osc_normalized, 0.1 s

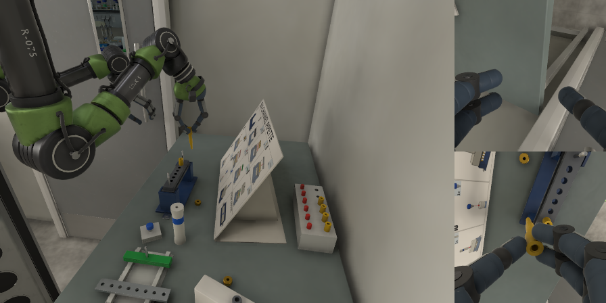R 415 -116 230, -4 0 -100, -94 33 4, 5, tips 0 -11 145, 12 10 147, -12 11 147. L 386 199 166, 50 -19 -85, -56 67 -48, 50, tips 0 34 146, 12 -33 147, -12 -33 147. Base. Camera 74 -750 533, 53 70 -47, 80 -60 2

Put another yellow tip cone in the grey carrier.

[-0.031, 0.023, -0.082, 0.006, -0.001, 0.014, 1.00, 0.000, 0.000, 0.000, 0.000, 0.000, 0.000, 0.000, 0.000, 0.000, -0.002, -0.001, 0.001, 0.000, 0.000, 0.000, 0.20, 0.000, 0.000, 0.000, 0.000, 0.000, 0.000, 0.000, 0.000, 0.000, 0.000, 0.000, 0.000]
